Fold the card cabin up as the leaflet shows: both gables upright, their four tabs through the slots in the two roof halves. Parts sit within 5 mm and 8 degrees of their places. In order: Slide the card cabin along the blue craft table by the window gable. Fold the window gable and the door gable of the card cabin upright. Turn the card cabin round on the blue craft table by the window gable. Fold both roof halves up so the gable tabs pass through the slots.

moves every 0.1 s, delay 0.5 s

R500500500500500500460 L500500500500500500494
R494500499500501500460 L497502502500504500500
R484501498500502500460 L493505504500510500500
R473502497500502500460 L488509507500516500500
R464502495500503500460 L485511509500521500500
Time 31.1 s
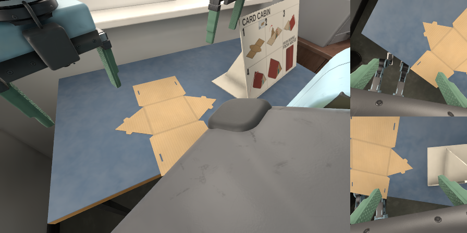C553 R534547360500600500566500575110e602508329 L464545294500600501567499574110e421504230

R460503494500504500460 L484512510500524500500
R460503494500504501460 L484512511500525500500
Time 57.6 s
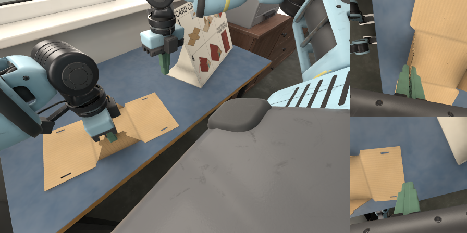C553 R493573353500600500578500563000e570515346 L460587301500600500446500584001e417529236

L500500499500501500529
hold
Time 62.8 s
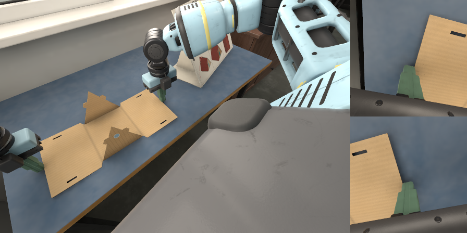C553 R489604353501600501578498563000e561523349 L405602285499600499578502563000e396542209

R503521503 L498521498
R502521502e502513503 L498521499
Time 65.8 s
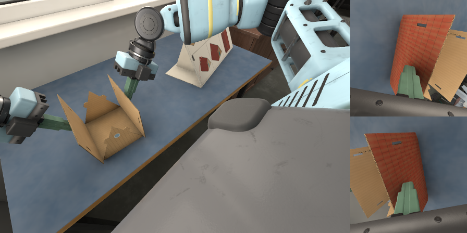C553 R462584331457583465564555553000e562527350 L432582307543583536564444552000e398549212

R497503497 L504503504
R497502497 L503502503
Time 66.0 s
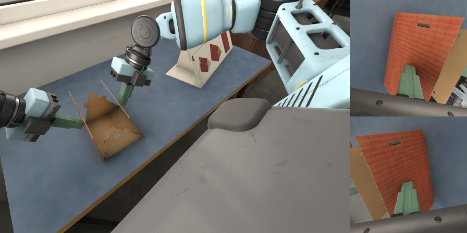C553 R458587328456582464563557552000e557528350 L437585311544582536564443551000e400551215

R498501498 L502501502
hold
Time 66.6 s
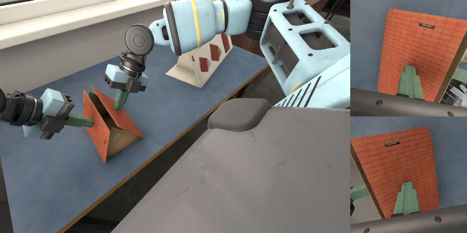C553 R455589326456582464563557552000e555529350 L439588313544582536564443552000e401552218

R499501499 L503502502
R498501499 L503502502e500496501
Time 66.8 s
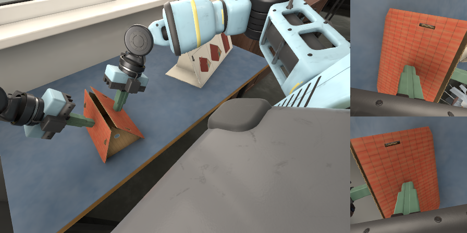C553 R455589326456582464563557552000e555528350 L440588313544582536564443552000e402552218

R497502498 Le500497502
R496502498 L502502501
R496502497
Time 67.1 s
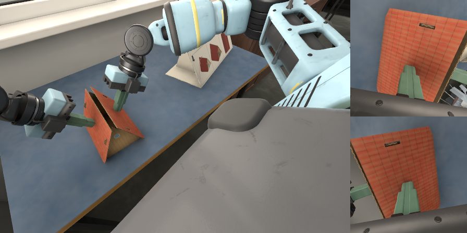C553 R455589326456582464563557552000e555528350 L440588314544582536564443552000e402552218

R496503497 L501502501
R496503497
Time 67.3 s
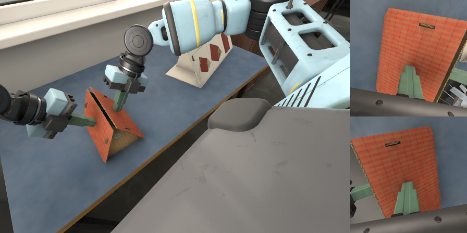C553 R454589325456582464563557552000e554528350 L441588314544582536564443552000e402552219

R496503497
hold
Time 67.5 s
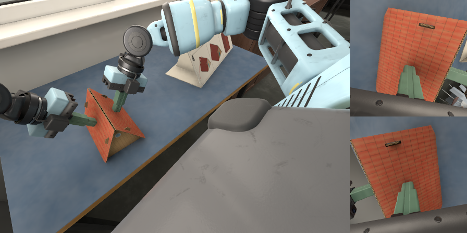C553 R454589325456582464564557552000e553528350 L441588314544582536564443552000e402551219

R497503497
hold
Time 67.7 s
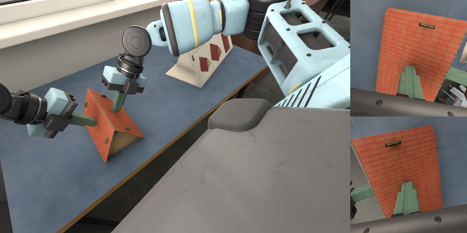C553 R454589325456582464564557552000e553528350 L441588314544582536564443552000e402551219

hold
R506495504 L494494495
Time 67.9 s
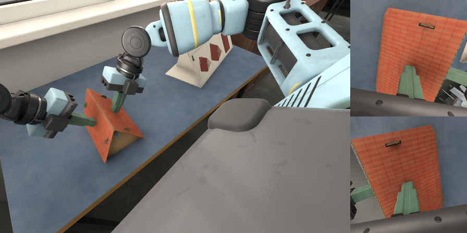C553 R453590325456582464564557552000e553528350 L440588314544582536564443552000e402551219

R516487511500500500540 L485485487500500500540
R527478516502500497540 L478477476498500503540
R537473517504500494540 L477473468495500506540
R542472513508500491540 L479473462492500509540e488473480
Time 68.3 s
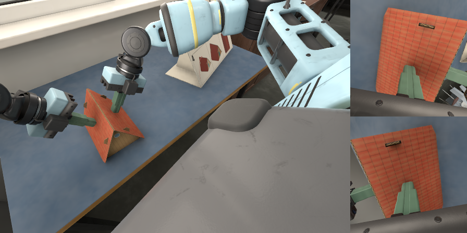C553 R453590325456582464564557552000e553528350 L440588314544582536564443552000e402551219

R544475509510500487540 L482474460490500512540e490468480
R544476506511500486540 L484475459489500513540e493468483
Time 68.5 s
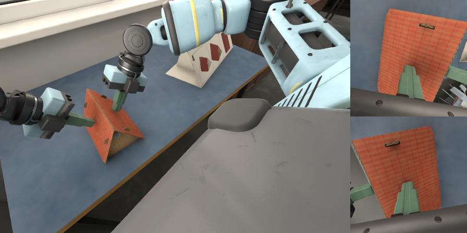C553 R455588326456582464564557552000e554528350 L439586312544582536564443552000e401551217

R544476506511500486532 L484476460488500513529
R536480505509500488500 L487481467490500511500
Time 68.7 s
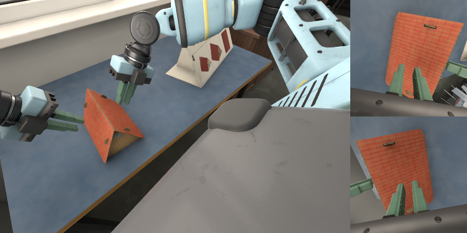C553 R462582330458584466565554553022e560526349 L434581306541584535566446553024e398548213

R526486504506500491500 L491486476493500508500
R514493503503500494500 L495493487496500504500
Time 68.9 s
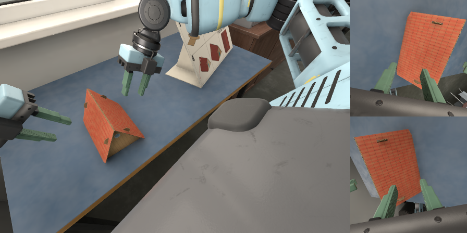C553 R471577332464589472569546557051e566523348 L430575298535589529569455556053e396543209

hold
R500500500
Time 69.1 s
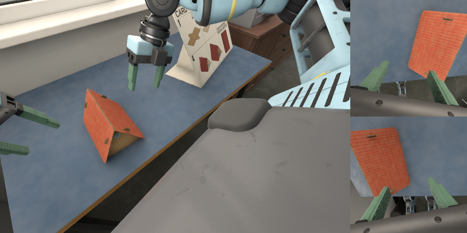C553 R483570334476595481574531560087e573518346 L425568287523595520574470560089e393533203

Re499505502
hold
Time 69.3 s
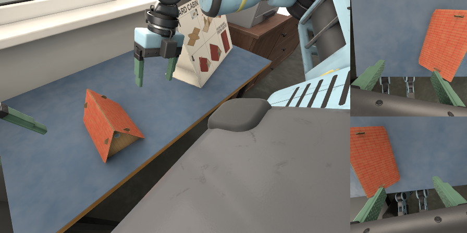C553 R488567335481597485575524561090e575517345 L424566282518597516575476561089e393531202

hold
hold
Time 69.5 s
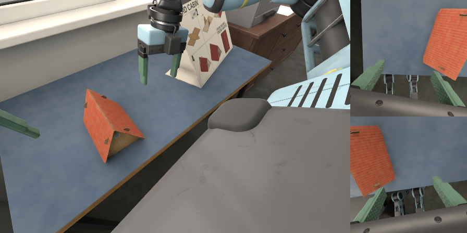C553 R490566335484598487576521562090e576516345 L423565280516598514576479562089e393529200

hold
hold
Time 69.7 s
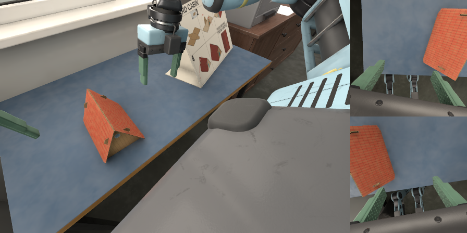C553 R490566335484598487576520562090e576517345 L423565280516598513576479562089e393529201

hold
hold
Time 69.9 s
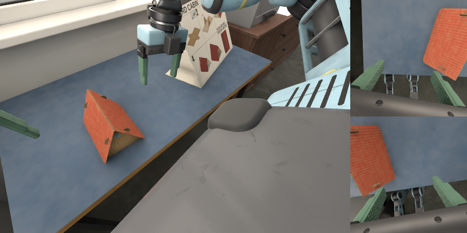C553 R490566335484598487576521562090e575517345 L423565280516598513576479562089e393529200

hold
hold
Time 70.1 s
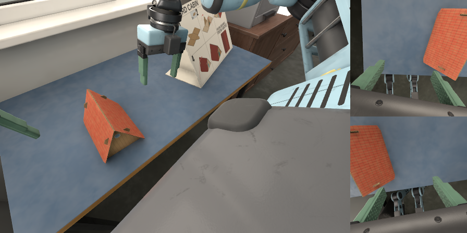C553 R490566335484598487576520562090e576517345 L423565280516598513576479562089e393529201

hold
hold
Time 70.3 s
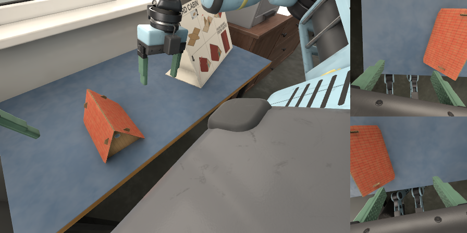C553 R490566335484598487576520562090e575517345 L423565280516598513576479562089e393529201

hold
hold
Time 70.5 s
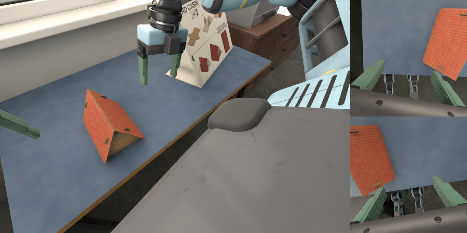C553 R490566335484598487576520562090e575517345 L423565280516598513576479562089e393529201

done
